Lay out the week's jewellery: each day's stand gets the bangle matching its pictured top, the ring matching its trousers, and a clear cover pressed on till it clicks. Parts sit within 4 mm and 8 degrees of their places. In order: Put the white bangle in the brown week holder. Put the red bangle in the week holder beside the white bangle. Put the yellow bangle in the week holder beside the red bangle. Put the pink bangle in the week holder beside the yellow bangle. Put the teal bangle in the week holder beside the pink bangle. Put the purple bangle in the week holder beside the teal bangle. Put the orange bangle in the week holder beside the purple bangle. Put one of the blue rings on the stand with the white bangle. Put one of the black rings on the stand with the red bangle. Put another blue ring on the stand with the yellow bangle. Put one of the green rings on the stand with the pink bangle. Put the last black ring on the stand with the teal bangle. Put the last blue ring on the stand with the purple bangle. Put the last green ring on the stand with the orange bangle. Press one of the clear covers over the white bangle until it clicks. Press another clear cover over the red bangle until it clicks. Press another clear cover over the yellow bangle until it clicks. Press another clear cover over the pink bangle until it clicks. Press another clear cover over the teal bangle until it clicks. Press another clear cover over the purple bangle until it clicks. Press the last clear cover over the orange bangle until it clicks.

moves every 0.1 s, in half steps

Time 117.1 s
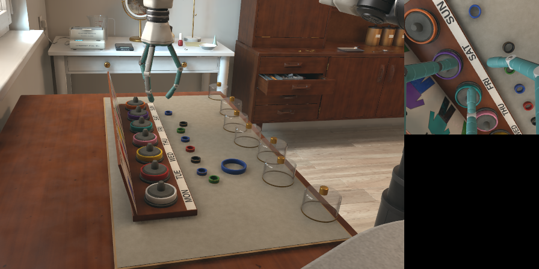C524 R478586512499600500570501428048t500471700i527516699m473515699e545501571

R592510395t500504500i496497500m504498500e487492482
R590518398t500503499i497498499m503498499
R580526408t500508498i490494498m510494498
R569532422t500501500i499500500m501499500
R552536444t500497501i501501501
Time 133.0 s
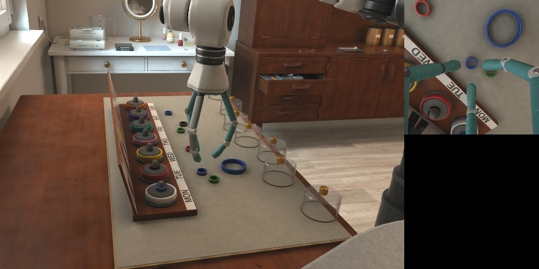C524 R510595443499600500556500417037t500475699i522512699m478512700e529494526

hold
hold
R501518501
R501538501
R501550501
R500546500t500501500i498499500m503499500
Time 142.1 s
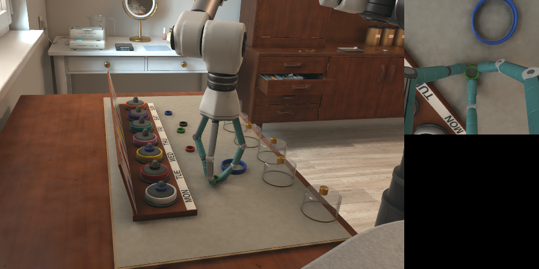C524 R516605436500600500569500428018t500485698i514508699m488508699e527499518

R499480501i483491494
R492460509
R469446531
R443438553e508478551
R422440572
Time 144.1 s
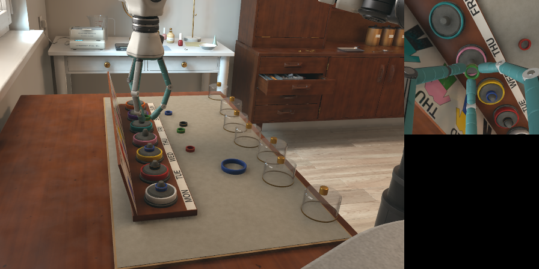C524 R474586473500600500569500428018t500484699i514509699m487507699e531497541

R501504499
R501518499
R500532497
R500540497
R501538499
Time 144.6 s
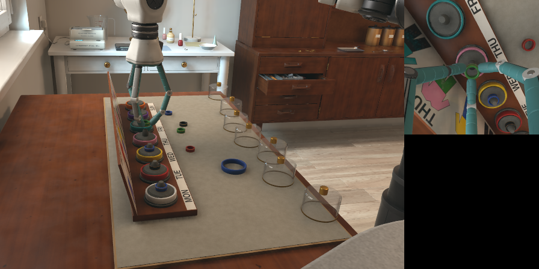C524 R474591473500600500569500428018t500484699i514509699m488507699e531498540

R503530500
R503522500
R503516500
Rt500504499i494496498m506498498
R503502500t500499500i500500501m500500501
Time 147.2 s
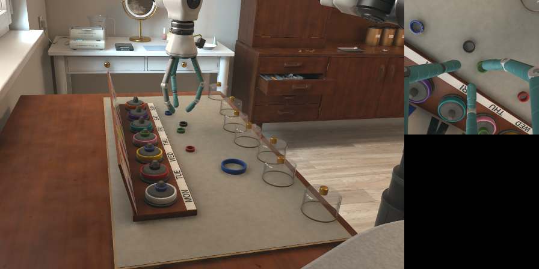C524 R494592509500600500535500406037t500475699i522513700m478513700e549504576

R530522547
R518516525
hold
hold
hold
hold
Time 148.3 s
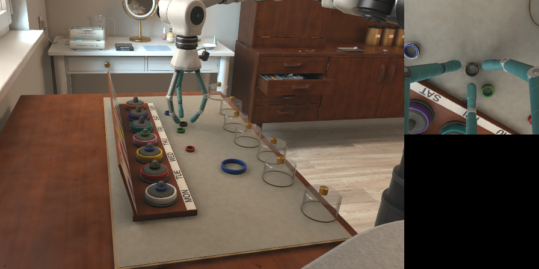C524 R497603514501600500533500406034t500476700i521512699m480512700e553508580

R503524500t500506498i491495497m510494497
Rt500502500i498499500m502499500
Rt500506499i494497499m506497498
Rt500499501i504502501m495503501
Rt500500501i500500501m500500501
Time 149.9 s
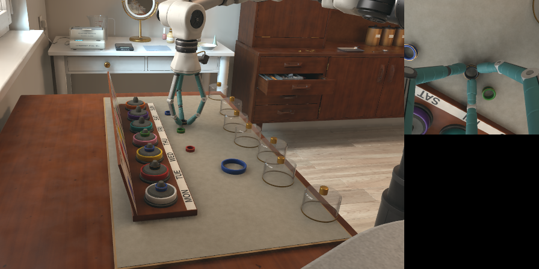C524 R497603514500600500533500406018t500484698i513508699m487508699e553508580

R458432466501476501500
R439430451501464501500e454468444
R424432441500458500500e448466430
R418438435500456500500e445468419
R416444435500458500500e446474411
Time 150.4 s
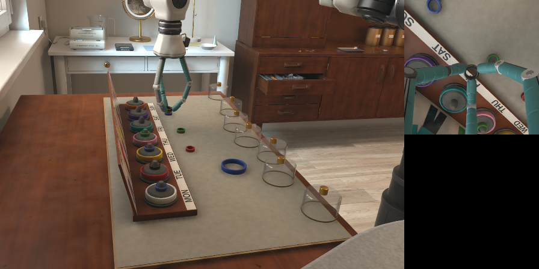C524 R484591505500600500554500416018t500484698i513508699m487507699e544503569

R423456439500464503500e450476413
R434468447500470503500
R450488459
R465500470499490501500t500511497m516491494
R482506484
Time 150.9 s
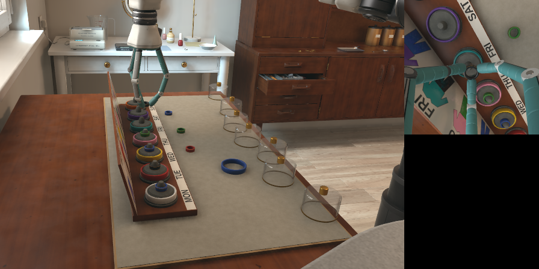C524 R471585495500600500569500427018t500484698i513508699m487507699e536499554

hold
R501498499
hold
hold
R500512500
R500526500
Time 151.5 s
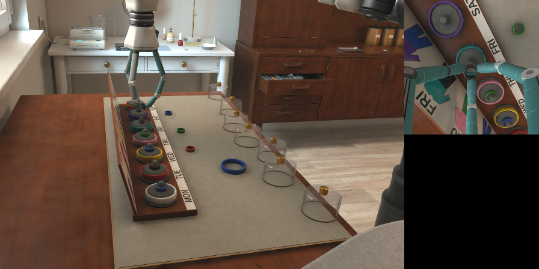C524 R469586494500600500570500428018t500484699i513508699m488508699e535500553

R500538500
R500540500
R503534500
R503528500
R501518499
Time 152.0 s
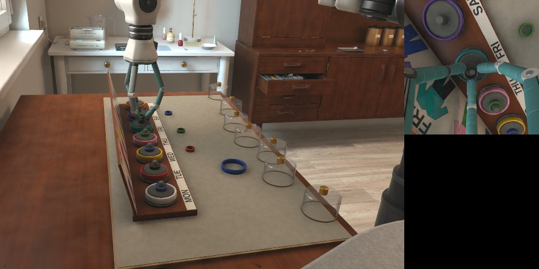C524 R468594494500600500570500428018t500484699i513508699m488508699e535503552

R503512500t500508497i488492495m512493495
Rt500503500i496497499m504497499
R501502499t500499500i500501500m499500500
Rt500498500i500501500m498500500
Rt500498500i501501500m498500500
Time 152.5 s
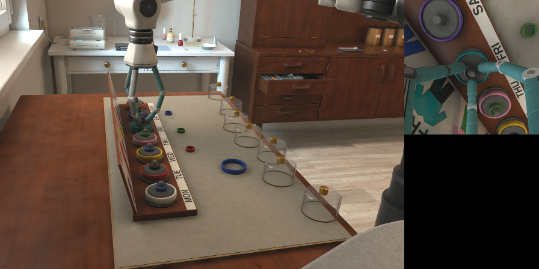C524 R469596494500600500570500428021t500483699i515509699m486509699e535504552

Rt500498500i501500500m498501500
Rt500494500i505502500m494503500
R503496500t500494500i507503499m494504500
Ri505503500m495503501
hold
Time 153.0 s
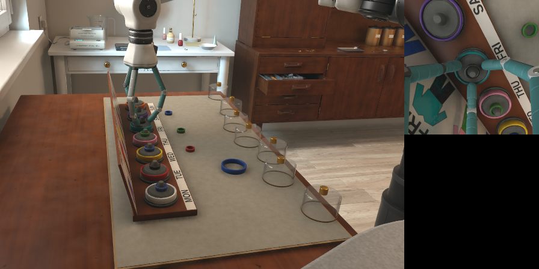C524 R468596494500600500570500428036t500476699i522512699m480512699e535504552

Rt500499500
Rm499500500
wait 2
R506478505
R511460518
R523454549
R536464582
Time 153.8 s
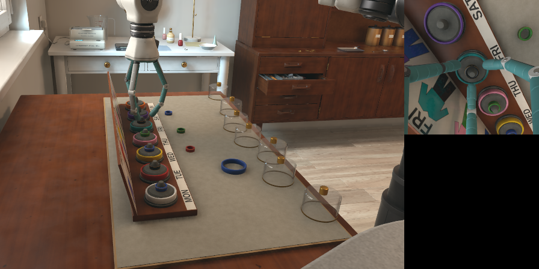C524 R469593495500600500570500428038t500475699i522513699m478513700e536502555

R545476607
R550488620
R550498623
R551506621
R547512612501500499500
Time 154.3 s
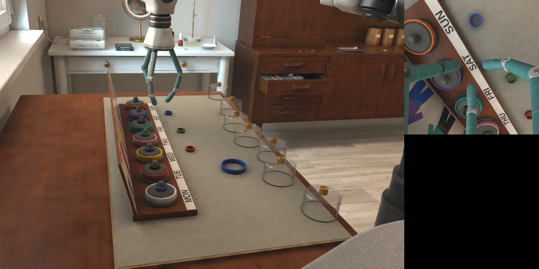C524 R477590518499600499570500428038t500475699i522513699m478513700e549505576

R540518595
R531522570
R523522546
R514516524
hold
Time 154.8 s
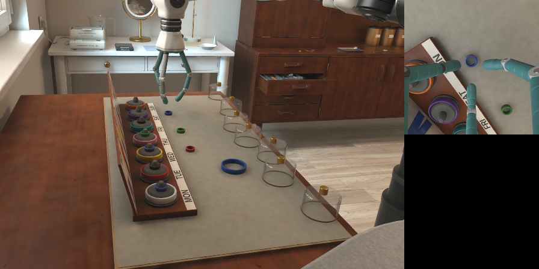C524 R484595535500600500570500428038t500475699i522513699m478513700e558509585

R503500503
hold
hold
hold
R501516499
R500536500
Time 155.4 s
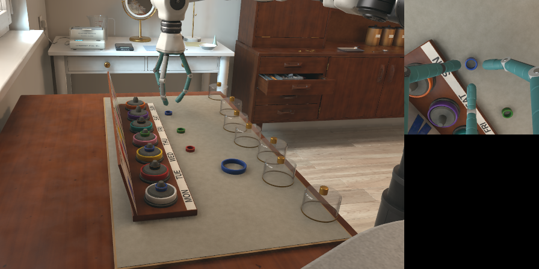C524 R484596535500600500570500428038t500475699i522513699m478513700e558509585

R501548501
R501546501t500502501i498499500m503498500
R501534501t500501500i497498499m504498499
R503524500t500506498i491495497m510494497
Rt500501500i499499500m501499500
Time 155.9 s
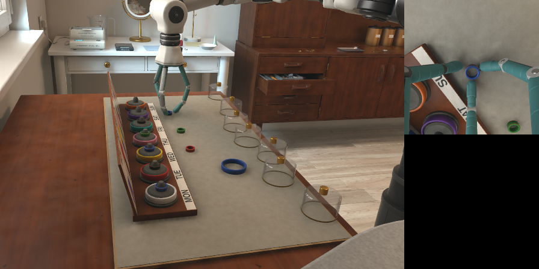C524 R484605536500600500570500428025t500479698i516510698m485509698e556510584

Rt500505499i496497499m505497499
Rt500509498i490494497m510494497
Rt500500501i500500501m501500501
Rt500497501m498501501
Rt500503500i496498500m505498499
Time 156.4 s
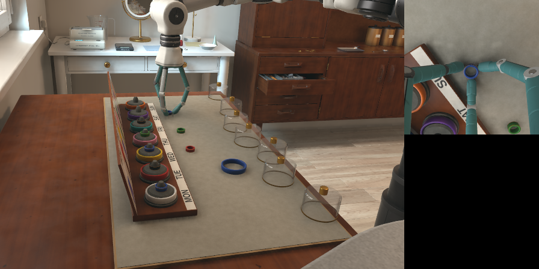C524 R484605536500600500570500428024t500480699i516509699m486508699e556510584

Rt500511497i487493496m513492495
Rt500513496i484491494m516491494
hold
R501494499
R500478497
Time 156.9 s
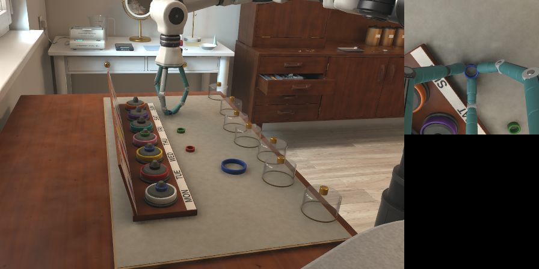C524 R484605536500600500570500428018t500483698i514508698m489507698e556510584

R497458492
R479436472
R459422453e459472459
R438418432e438462432
R429422423
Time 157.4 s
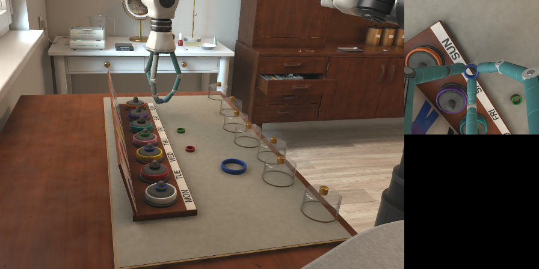C524 R476592527500600500570500428018t500483698i514508698m489507698e551507579

R429434423
R435450429
R450474442
R465494459
R481502477
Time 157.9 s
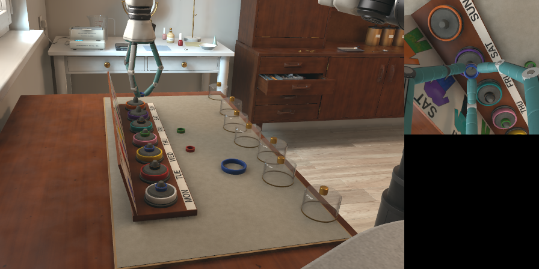C524 R464586515500600500570500428018t500483698i514508698m489507698e540501563

hold
R500498497
hold
hold
R503512497
R503526497
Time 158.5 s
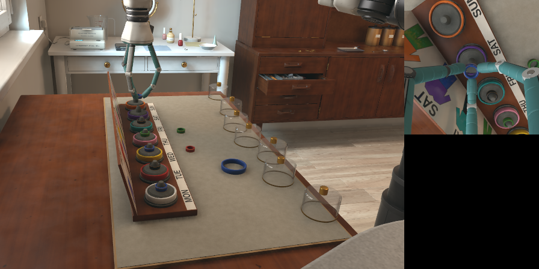C524 R463587514500600500570500428018t500483698i514508698m489507698e539502562

R501538496
R503540497
R503534497
R504526498
R504518498
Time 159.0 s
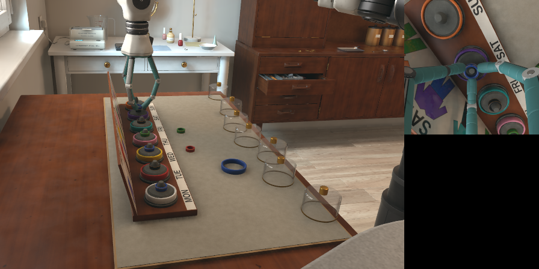C524 R463594514500600500570500428018t500483698i514508698m489507698e539504561

R504512498t500507498i488494496m511493496
Rt500502500i496498499m503498499
R501502499t500499500i501500500m499500500
Rt500499500i501501500m499501500
Rt500499500i501501500m498501500
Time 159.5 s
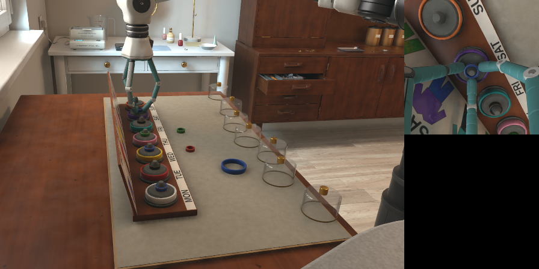C524 R463596514500600500570500428022t500482699i516509699m487508698e538505561

Rt500498500i501501500m498501500
Rt500495500i504503500m494503500
Rt500494500i505503500m493504500
Rt500496501m494503501
Rm496502501
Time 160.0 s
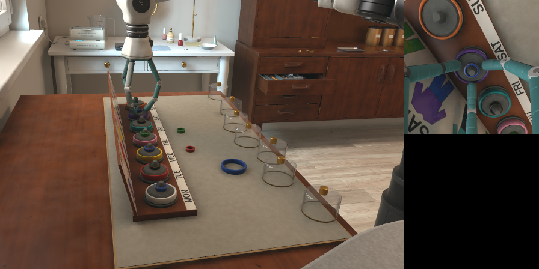C524 R463596514500600500570500428037t500475699i521513699m479512699e538505560

hold
hold
R511476497
R524458492
R556454478
R588464467e526486540
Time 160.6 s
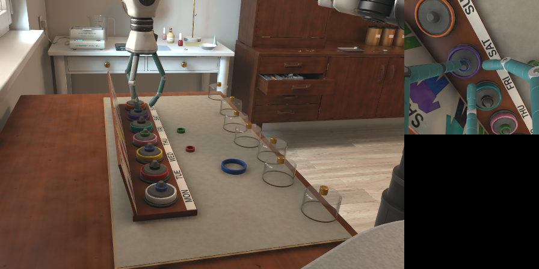C524 R468591512500600500569500428037t500475700i521513699m478513699e540504563

R614480456e530494547
R623494453e531500546
R619508455e525506537
R602516461e516506523
R578524472
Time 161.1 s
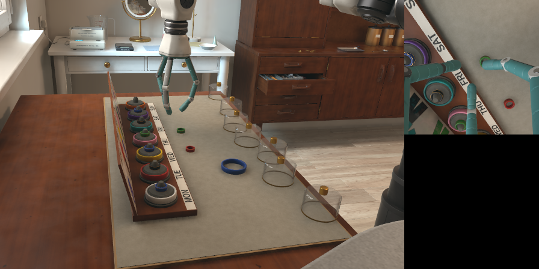C524 R491592503499600500570501428037t500475700i521513699m478513699e546503572

R553526481
R531520490
hold
hold
hold
hold
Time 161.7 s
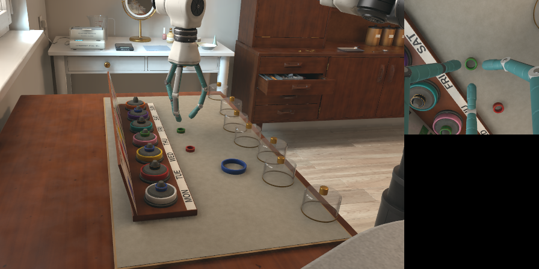C524 R496595502500600500570500428037t500475700i521513699m478513699e547504573

R501516499
R501534499
R501546499
R500546500t500503500i498499500m502499500
R501536499t500503499i497498499m503498499
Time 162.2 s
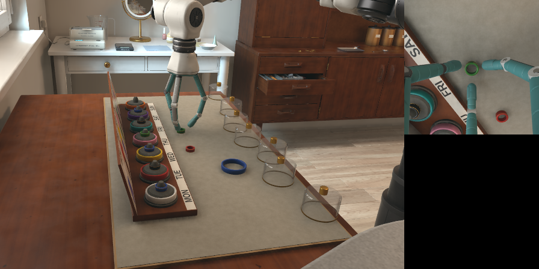C524 R495603501500600500570500428035t500477699i521512699m479512699e546505572

R503524500t500507498i491495498m509494498
R503512500t500501500i500500501m500499500
R503504500t500504499i496497499m505497499
Rt500497501i503502501m497502501
Rt500500501i499499501m500500501
Rt500502501i498499501m502499501
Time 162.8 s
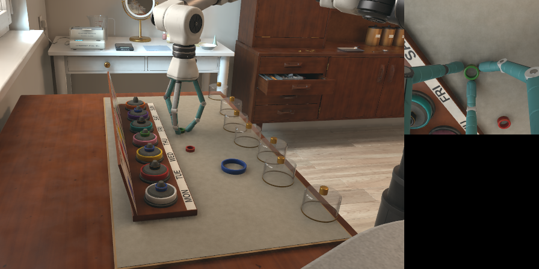C524 R495605502500600500570500428027t500479699i517510699m483510699e545506571

hold
Rt500505500i496497500m504498500
Rt500502499i497498499m503499499
Rt500506498i490495497m509495497
Rt500511496i484491494m515491494
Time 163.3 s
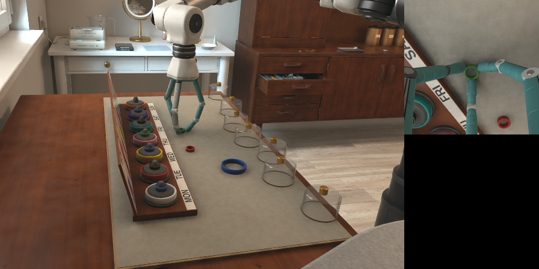C524 R495605501500600500570500428020t500483699i514508699m486508699e545506571

Rt500513496i483490493m516490493
R503494500t500512496
R501480501m515491494
R495462506
R477446525
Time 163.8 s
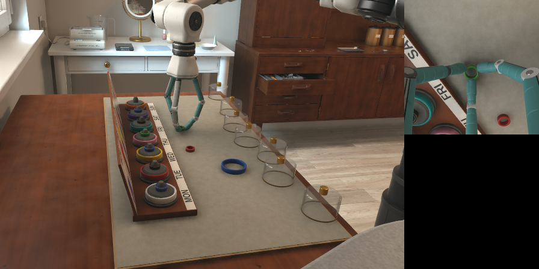C524 R495603502500600500570500428018t500484699i514507699m487508699e545506572

R452440546
R432438565
R421442576
R415448582e497490497
R414452584e493488490
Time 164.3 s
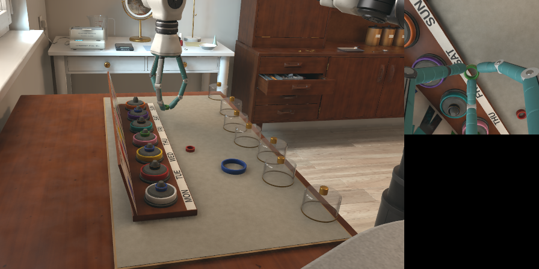C524 R483593513500600500570500428018t500484698i514507699m487508699e547505574

R413456585e487488482
R412462582
R419470578
R432480568i483492493m514490494
R448492553
